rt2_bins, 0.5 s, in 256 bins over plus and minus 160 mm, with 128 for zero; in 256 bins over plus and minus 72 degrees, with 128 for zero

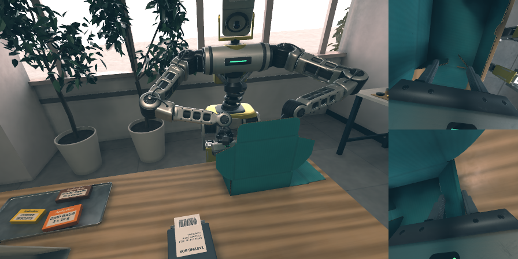R 407 -90 54, 46 5 -89, 10 -99 0, 40. L 373 109 83, 3 -18 -98, -100 -9 -1, 67. Base. Camera 1007 -224 584, -88 1 -48, 4 100 -6

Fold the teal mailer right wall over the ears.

0 129 118 122 128 128 128 255 128 128 128 128 128 128 100 128 128 128
